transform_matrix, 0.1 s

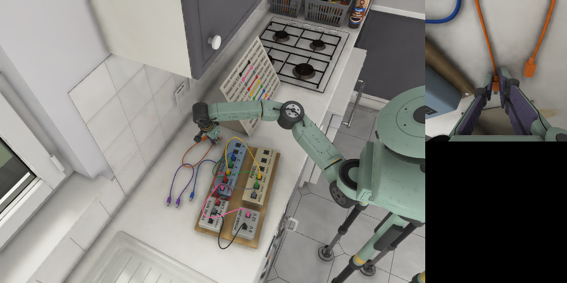R 815 -147 23, -12 -25 -96, 90 -44 0, 12. Base. Camera 453 706 1197, 25 -56 -79, -94 -34 -6
matrix: 0.427 0.896 -0.123 0.815 0.861 -0.444 -0.248 -0.147 -0.277 -0.001 -0.961 0.023; gripper: 0.012
base: 0.000 0.000 0.000

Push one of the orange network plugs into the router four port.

matrix: 0.425 0.897 -0.124 0.815 0.862 -0.443 -0.247 -0.147 -0.277 -0.002 -0.961 0.040; gripper: 0.000
